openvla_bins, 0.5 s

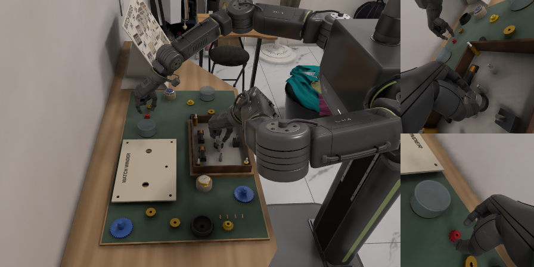R -188 -84 1095, -3 74 67, -92 24 -31, 16, tips 13 19 104, 13 60 106, 6 37 62, -8 34 55, -18 33 50. L 61 12 990, -3 74 67, 89 32 -32, 11, tips 13 -23 104, 13 -56 105, 6 -38 54, -8 -35 48, -18 -35 44. Base. Camera 1539, 3 -75 -67

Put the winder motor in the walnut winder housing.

128 128 128 128 128 128 51 128 128 128 128 128 128 128 128 128 128 128 128 128 128 128 128 129 127 128 128 128 0 128 128 128 128 128 128 128 128 128 128 128 128 128 128 128 128 128 128
